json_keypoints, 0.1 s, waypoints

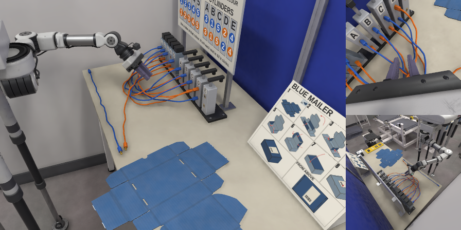R 731 173 126, 57 -43 -70, -60 -80 0, 22. Base. Camera 447 -968 847, 26 73 -63, 94 -33 0
{"arm": {"points": [662.1, 224.2, 210.6, 743.3, 189.8, 126.6, 717.7, 156.0, 126.4]}, "base": [0.0, 0.0, 0.000]}

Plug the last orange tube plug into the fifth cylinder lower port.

{"arm": {"points": [638.6, 184.7, 203.4, 713.1, 138.9, 118.6, 682.8, 109.3, 118.5]}, "base": [0.4, 0.0, 0.000]}
